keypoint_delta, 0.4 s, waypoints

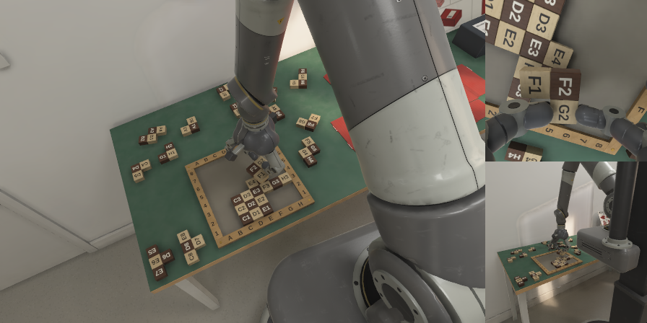R -36 709 464, -2 100 2, -69 -3 72, 21, tips 0 -25 158, 30 94 176, 0 19 160, -30 95 176. Base. Camera 775, -10 83 55, 99 12 0

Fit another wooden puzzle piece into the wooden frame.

R537511446486499506517500494t500507497i500500500m500489495r500500500 B500500500
